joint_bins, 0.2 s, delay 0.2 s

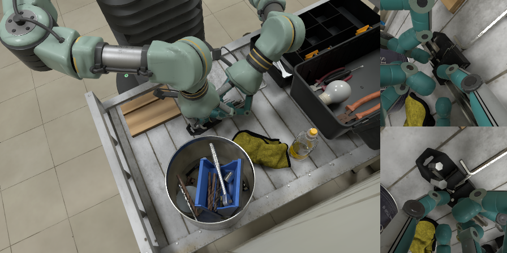R joints 83 15 -92 74 -121 95 97, 567 -39 46, -1 10 -99, -38 92 10, 10, tips 0 1 146, 17 10 108, -17 9 108. L joints 41 14 -30 83 -138 97 167, 554 -1 36, 7 -76 -65, -94 16 -30, 10, tips 0 -2 146, 16 -10 108, -16 -10 109. Torso joints 207. Base. Camera 858 -147 643, -43 9 -90, 44 89 -12

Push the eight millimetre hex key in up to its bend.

129 128 128 128 129 129 127 19 128 128 128 128 128 128 128 128 128 128 128 128 128 128 128 128 44 128 128 128 128 128 128 128 128 128 128 128 128 128
